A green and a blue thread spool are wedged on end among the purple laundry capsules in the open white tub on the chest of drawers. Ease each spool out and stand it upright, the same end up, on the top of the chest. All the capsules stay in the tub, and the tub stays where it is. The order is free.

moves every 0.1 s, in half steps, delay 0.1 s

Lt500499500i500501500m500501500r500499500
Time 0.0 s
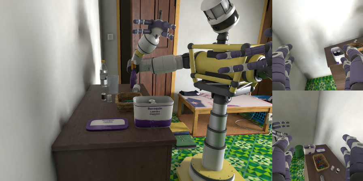C515 R526481529473513404404484524201t529383735i529616735m471616735r471384735e492556668 L593510403402507483486536592202t529617735i529383734m471383734r471617734e718612395

L495500502503500499500t500488500i500512500m500512500r500488500
L485502503506502496500i500512500m500512500r500488500
L464504509512502490500t500489500i500511500m500511500r500489500
L446506513519502485500t500494500i500511500m500511500r500489500
L436504515522502482500t500495500i500511500m500511500r500489500e479410449
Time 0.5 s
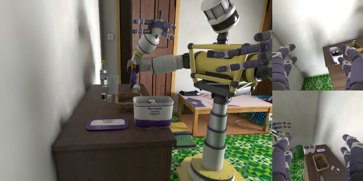C515 R526481529473513404404484525201t529383735i529616735m471616735r471384735e492556668 L588511404402513484489529595182t529604735i529396735m471396735r471603735e717607391

L439506514522500482500t500495500i500511500m500511500r500489500e497398449
L444506514520498483500t500493500i500511500m500511500r500489500e507392452
L450508515517498484500t500492500i500511500m500511500r500489500e498404463
L451510513516496486500t500492500i500511500m500511500r500489500e470430476
L450508510516494486500t500492500i500511500m500511500r500489500
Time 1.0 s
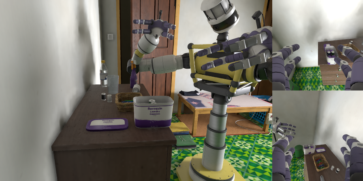C515 R525481529473513405404484525201t529383735i529616735m471616735r471384735e492555668 L572514408406532485489512599153t529593735i529414735m471414735r471586735e714580378

L446512513516492486500t500492500i500512500m500512500r500488500
L443514516515486483500t500491500i500512500m500512500r500488500
L439514518514480482500t500491500i500512500m500512500r500488500
L437514517514476480500t500490500i500512500m500512500r500488500
L440516517514474482500t500490500i500512500m500512500r500488500
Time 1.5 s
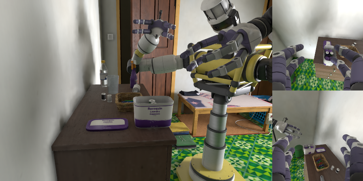C515 R525481529473513405404484525201t529383735i529616735m471616735r471384735e492555668 L555519412417551478473498596119t529578735i529433735m471433735r471567735e682566377

L442516517511470483500t500490500i500512500m500512500r500488500e404432512
L449516517510468485500t500491500i500512500m500512500r500488500e427410510
L455514513510468485500t500489500i500512500m500512500r500488500e441406510
L458516512509468487500t500488500i500512500m500512500r500488500e449410512
L459516510508468488500t500488500i500512500m500512500r500488500e451412518
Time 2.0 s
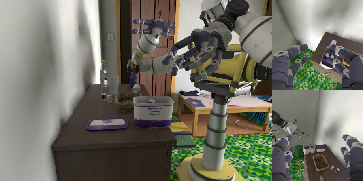C515 R525481529473513405404484525201t529383735i529616735m471616735r471384735e492555668 L543524415433564462447495585089t529563735i529449735m471449735r471551735e663548380

Re501500503 L461516510510468489500t500488500i500513500m500513500r500487500e453418521
L467514508510468489500t500488500i500513500m500513500r500487500e456420525
L467516508510468489500t500487500i500506500m500506500r500494500e460422527
L467516508511468492500t500487500i500505500m500505500r500495500e462424530
L470514507510468494500t500487500e466426532
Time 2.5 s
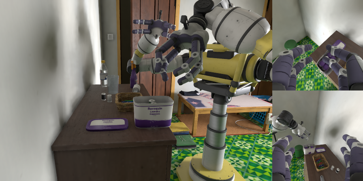C515 R525480529473513404404484525201t529383735i529616735m471616735r471384735e492555668 L533530416458575449420495559051t529542735i529465735m471465735r471535735e646520389

L472516506510468494500t500496499i500509498m500509498r500491498e469428534
L475516505512468495500t500498500i500501500m500501500r500499500e470430536
L478514504513468496500t500498500i500499500m500499500e472436537
L478514504513468496500e474442538
L477516502513468496500e476444539
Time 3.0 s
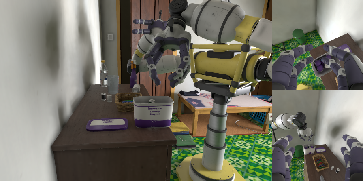C515 R526481529473513404404484525201t529383735i529616735m471616735r471384735e492555668 L527534417479581446405497532041t529534735i529469734m471469734r471531735e638505397

L479516503513468496500e477446540
L481514502514468498500e479448541
L483514503514470498500e480456539
L486514502514472498500e482464536
L486510502512476499500e485472530
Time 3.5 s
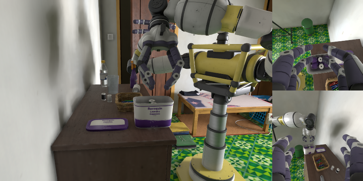C515 R525481529473513404404484525201t529383735i529616735m471616735r471384735e492555668 L523540418501589455400500497040t529533735i529467735m471467735r471532735e629489412

L491506500506484501500e490482520
L496504500504492502500e501488507
hold
L500500500501500503500
hold
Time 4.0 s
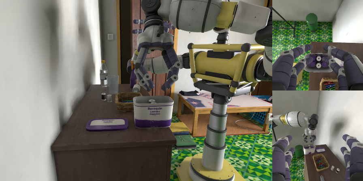C515 R526481529473513404404484525201t529383735i529616735m471616735r471384735e492555669 L522541418505591459401500488040t529533735i529467735m471467735r471532735e627486415

hold
L495512504e502490505
L492528507e501482512
L489548508e501482512
L492562507e500492504
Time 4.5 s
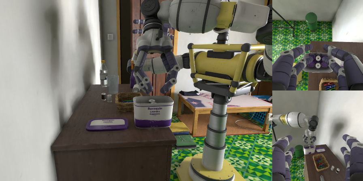C515 R526481529473513404404484525201t529383735i529616735m471616735r471384735e492556669 L520545419505591458401500488040t529533735i529467735m471467735r471532735e627484417

L495558504
L500546500
L501528498
L500514500
L500504500
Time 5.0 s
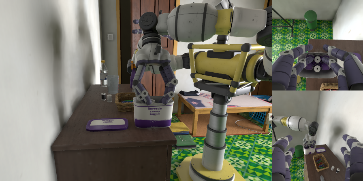C515 R526481529473513404404484524201t529383735i529616735m471616735r471384735e492556669 L520558419505591458401500488040t529533735i529467735m471467735r471532735e627486416

L500502500
hold
hold
hold
Le498512495
Le494526490
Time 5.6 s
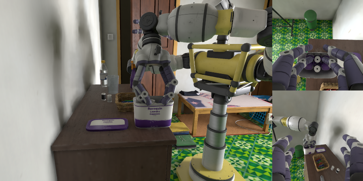C515 R525481529473513404404484525201t529383735i529616735m471616735r471384735e492556669 L519558420505591459401500488040t529533735i529467735m471467735r471532735e627486416

L500502500e492530489
Lt500494500i500506500m500506500r500494500e491530491
L502504501t500487500i500512500m500512500r500488500
L500508500t500492500i500507500m500507500r500493500e499496502
Lt500496499i500505499m500505499r500494499
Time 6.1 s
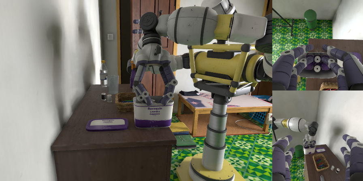C515 R526481529473513404404484524201t529383735i529616735m471616735r471384735e492556669 L520558420505591459401500488030t529527735i529472735m471472735r471528735e626493413

Lt500497498i500506498m500508497r500492497
Lt500495497i500509496m500511495r500489495
Li500508497m500511496r500489496
hold
Lt500499500m500510497
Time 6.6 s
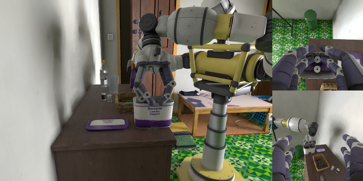C515 R526481529473513404404484524201t529383735i529616735m471616735r471384735e492556669 L519559420505591459401500488009t529519732i529484731m471475734r471524734e626491414

hold
hold
L500492500e502488505
L500484500e504476511
L502466501e506458519
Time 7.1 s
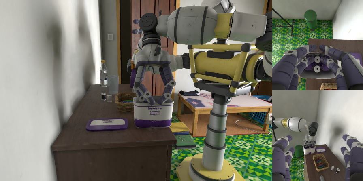C515 R525481529473513404404484525201t529383735i529616735m471616735r471384735e492556669 L519558419505591458401500488008t529518732i529485731m471475734r471524734e626490414

L499450502e507450526
L491428509
L478418518500502500500e482476536
L451440534500512500500
L425470551497520501500
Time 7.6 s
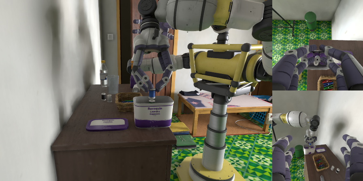C515 R526480529473513404404484525201t529383735i529616735m471616735r471384735e492555669 L516541422504591459401500490008t529518732i529485731m471475734r471524734e625480421

L414492559496528500500
L416500558497536501500
L424502553498538504500
L424502553497538505500
L420502556498540504500
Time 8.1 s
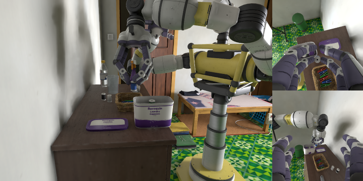C515 R526481529473513404404484525201t529383735i529616735m471616735r471384735e492555669 L494539437493591460402501519008t529518732i529485731m471475734r471524734e612482437

L421502554498540504500
L422502552498540504500
L424504553499540506500
L423506555499538506500
L423508555500538504500
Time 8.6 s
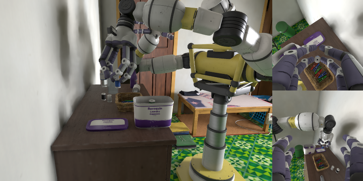C515 R525481529473513404404484525201t529383735i529616735m471616735r471384735e492555669 L472539452479591465415501553007t529518732i529485731m471475734r471524734e602486451

L422512557498540504500
L423518555497540505500
L425524554499538506500
L428534553499538506500
L429550551497538505500
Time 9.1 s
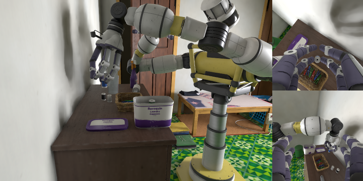C515 R526481529473513405404484525201t529383735i529616735m471616735r471384735e492555669 L452543467469592476439500579007t529518732i529485731m471475734r471524734e592494468

L433564547497536505500
L451582535499528506500e481554497
L467594521500520504500e493554461
L480588508498512504500e500542446
L491570504e502532447
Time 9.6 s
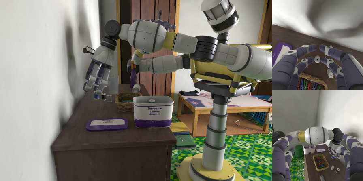C515 R525480529473513404404484525201t529383735i529616735m471616735r471384735e492555668 L438565477462591484463501593007t529518732i529485731m471475734r471524734e585510476

L499550502e507524456
L500536500
L501520498
L502510501
hold
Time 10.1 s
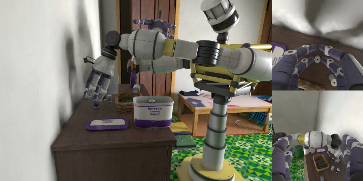C515 R526481529473513404404484524201t529383735i529616735m471616735r471384735e492556669 L438574477461591484463501593007t529518732i529485731m471475734r471524734e586514470

hold
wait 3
L500502500
L500502500t500503501i500496501m500506498r500494498
Lt500509501i500489502m500499499r500502499
L500502500t500514502i500483503m500493500r500508500
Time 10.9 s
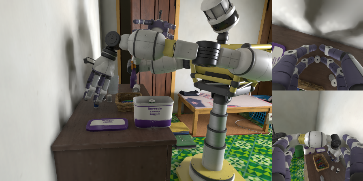C515 R526481529473513404404484525201t529383735i529616735m471616735r471384735e492556669 L438574477461591484463500593014t529521733i529482732m471475734r471525734e586514469

Lm500492501r500509501
L500500500i500491502m500493501r500508501
L500490500r500503501
L500478500m500499500
L500454500
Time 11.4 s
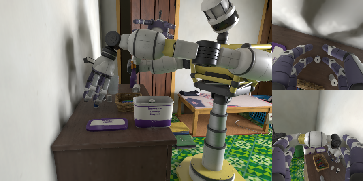C515 R525481529473513404404484525201t529383735i529616735m471616735r471384735e492556669 L438573477461591484463500593039t529532734i529468734m471467735r471533735e586514469

L503434499500498500500
L518416491500490500500
L536412478500480500500
L550426463499472502500
L562452458498466499500
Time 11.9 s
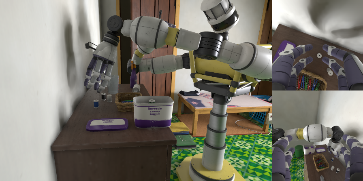C515 R526481529473512404404484524201t529383735i529616735m471616735r471384735e492556669 L444553474462591481453500589039t529532734i529468735m471467735r471533735e588504471

L566474455499464497500
L566480458501462498500
L569488457501462498500
L572492456499462497500
L570498455500462496500
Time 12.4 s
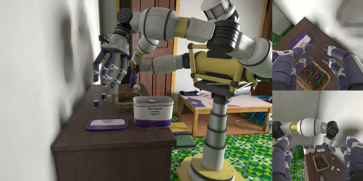C515 R526481529474512404404484524201t529383735i529616735m471616735r471384735e492556669 L462546462469589467426499567040t529532734i529467735m471467735r471533735e597494454

L570500455500462496500
L571502458500462496500
L571504458500462496500
L571504458501462494500
L572504456500460496500
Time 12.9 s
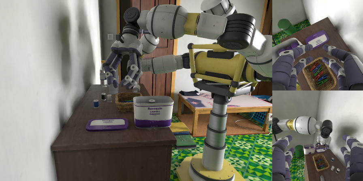C515 R525481529474512404404484524201t529383735i529616735m471616735r471384735e492556669 L484546449484589458406499534040t529532734i529467735m471467735r471533735e606489440

L568502458500460496500
L573504458500460496500e522478482
L575504458500462496500e531462484
L577502454500462496500e539454486
L579502455502468496500e543458477
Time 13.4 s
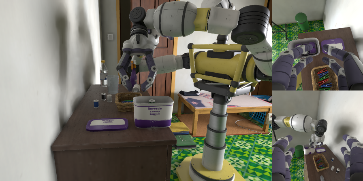C515 R526481529474512404404484524201t529383735i529616735m471616735r471384735e492556669 L503547438497589454400498503040t529532734i529467735m471467735r471533735e613484434

L574502457502478496500e549458474
L557502466502488496500e539468480
L535502480e523484485
L516504490
hold
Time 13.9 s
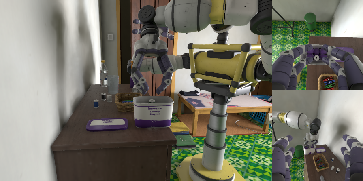C515 R525481529473512404404484524201t529383735i529616735m471616735r471384735e492556669 L518547430504589455401499489040t529532734i529467735m471467735r471533735e625474427

hold
hold
L500510500
L502518501
L502530501
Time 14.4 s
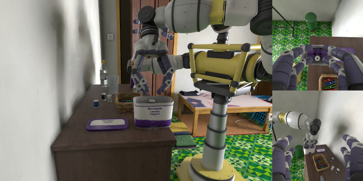C515 R526481529473513404404484524201t529383735i529616735m471616735r471384735e492556669 L518549430505589455401500488040t529532734i529467735m471467735r471533735e625474427

L500536500
L501534498
L501528498
L500518500
L500512500
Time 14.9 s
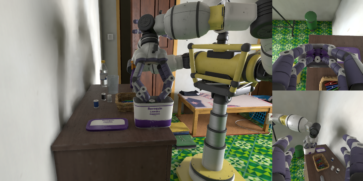C515 R526481529473513404404484524201t529383735i529616735m471616735r471384735e492556669 L519557430505589455401500488040t529532734i529467735m471467735r471533735e624478425

hold
hold
hold
hold
L499502502t500495500i500506500m500506500r500493499
L499504502t500489500i500512500m500512500r500487499
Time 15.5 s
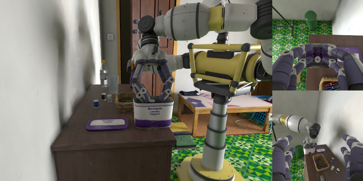C515 R526481529473513404404484525201t529383735i529616735m471616735r471384735e492556669 L519558430505589455401500488040t529532734i529467735m471467735r471533735e624478424

Lt500489501m500512500
Lt500498500i500504499m500504499r500496499
Lt500499498i500505497m500506496r500494497
Lt500498497i500507496m500510495r500490496
Lt500496498
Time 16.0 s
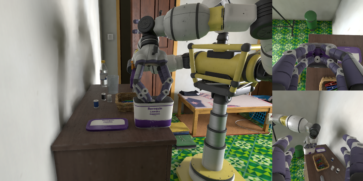C515 R526481529473513404404484525201t529383735i529616735m471616735r471384735e492556669 L518558430505589455401500488018t529523733i529479733m471475734r471524734e624478424

Li500504499
hold
hold
L500494500
L500484500
L500470500
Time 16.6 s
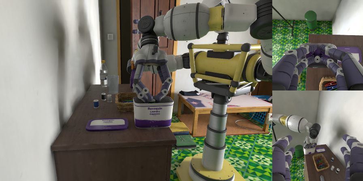C515 R525481529473513404404484525201t529383735i529616735m471616735r471384735e492556669 L518557430505589455401500488010t529520732i529484731m471475734r471524734e624478425

L498454499
L492432503
L482420509500502500500
L454436519500512500500
L428466526498524499500
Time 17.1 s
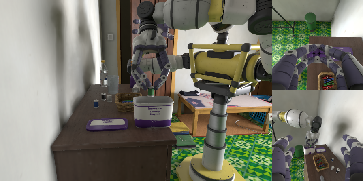C515 R526480529473513404404484525201t529383735i529616735m471616735r471384735e492555669 L515541431504590456400500490010t529520732i529484731m471475734r471524734e624474429

L423490528496532500500
L427498528496536503500
L435500527498538504500
L435502525498538504500
L433504526498538504500
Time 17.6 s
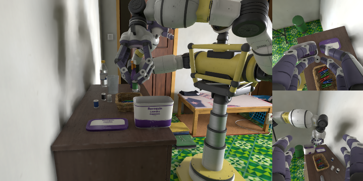C515 R526481529473513404404484525201t529383735i529616735m471616735r471384735e492555669 L495538438492590457402501521010t529520732i529485731m471475734r471524734e614476439

L435504525498538504500
L435506525498538504500
L435510525500536504500e491510509
L435512527500538504500
L437514526500538504500
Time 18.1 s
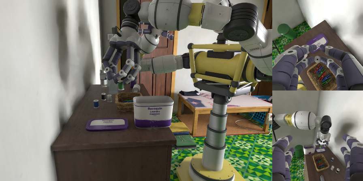C515 R525481529473513404404484525201t529383735i529616735m471616735r471384735e492555668 L475540446476590463417501556010t529520732i529485731m471475734r471524734e607481445

L437520526500538504500
L437526526500538504500
L440530526500538504500
L446534522500536504500
L451544522499536506500
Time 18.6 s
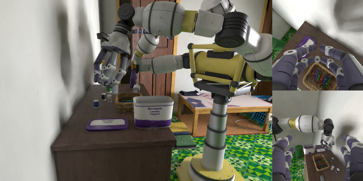C515 R526481529473513404404484525201t529383735i529616735m471616735r471384735e492555668 L459546454465590474441501581010t529520732i529485731m471475734r471524734e601489448

L456558520500536504500
L465578516500532504500
L474590511500524504500
L487584507501512503500
L496564503501504503500
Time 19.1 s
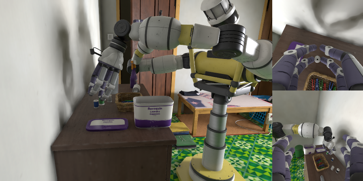C515 R525481529473513404404484525201t529383735i529616735m471616735r471384735e492555669 L450564458459589482462501592010t529520732i529485731m471475734r471524734e599499445

L502546501
L501530498
L502520501
L499512502
hold
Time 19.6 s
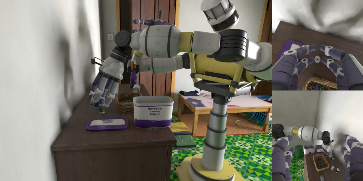C515 R525481529473513404404484524201t529383735i529616735m471616735r471384735e492556669 L450574458457589483462500593010t529520732i529485731m471475734r471524734e599504441

L500500500
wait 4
L500502500i500499500m500509497r500491497
Lt500504501i500495501m500504498r500496498
L500502500t500509502i500488503m500497500r500504500
Lt500512502i500484503m500493501r500508501
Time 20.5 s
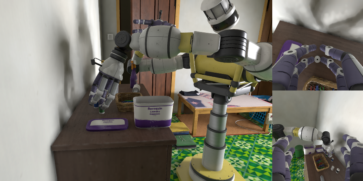C515 R526481529473513404404484525201t529383735i529616735m471616735r471384735e492556669 L450574458458589483463500593014t529521733i529482732m471475734r471524734e599504440

Lm500492501r500509501
L500498500t500505501
L500490500m500497500r500503500
L500478500
L500456500
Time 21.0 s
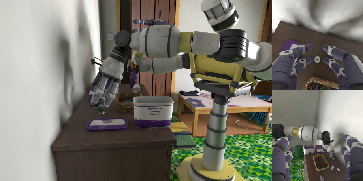C515 R525481529473513404404484525201t529383735i529616735m471616735r471384735e492556669 L450573458458589483463500593039t529532735i529468734m471467734r471533735e600504441

L502432501
L511410505
L521402511
L532408512
L538422513
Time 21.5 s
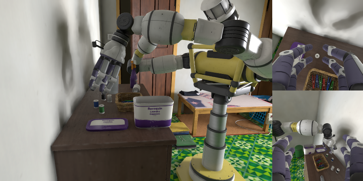C515 R526481529473512404404484524201t529383735i529616735m471616735r471384735e492556669 L453551459457589483463500593040t529533735i529468734m471467734r471533734e602495443

L532446512
L521470508
L507490504
hold
L500500500
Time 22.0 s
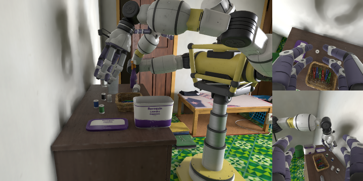C515 R526481529473512404404484524201t529383735i529616735m471616735r471384735e492556669 L459540462457589483463500593040t529533735i529468734m471467734r471533734e606488441

L500500500
hold
hold
hold
hold
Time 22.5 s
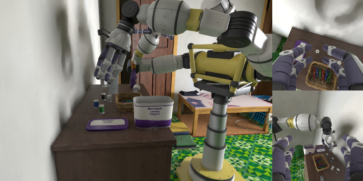C515 R526481529473513404404484525201t529383735i529616735m471616735r471384735e492556669 L459540462458589483463500593040t529533735i529468734m471467734r471533734e606488442

hold
hold
hold
hold
hold
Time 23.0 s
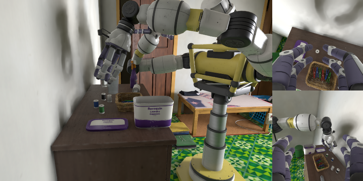C515 R526481529473513404404484525201t529383735i529616735m471616735r471384735e492556669 L459540462458589483463500593040t529533735i529468734m471467734r471533734e606488442

done
